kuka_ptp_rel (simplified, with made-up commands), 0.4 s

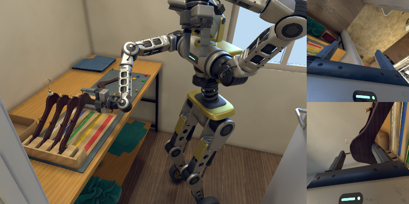R joints 89 0 -128 73 23 -105 42, 612 -125 592, 77 -63 0, 5 7 -100, 78. L joints 4 142 39 100 129 -110 22, 302 305 930, 19 35 -92, 12 92 37, 110. Torso joints 441. Base. Camera 648 823 1166, -32 -77 -56, -92 39 0

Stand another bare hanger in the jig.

R: PTP_REL {A1 -3.31, A2 -3.11, A3 -1.21, A4 -6.52, A5 0.06, A6 2.15, A7 -3.50}
R: GRIP(68.2)
L: PTP_REL {A1 -0.02, A2 0.06, A3 0.03, A4 -0.02, A5 0.04, A6 0.01, A7 0.02}
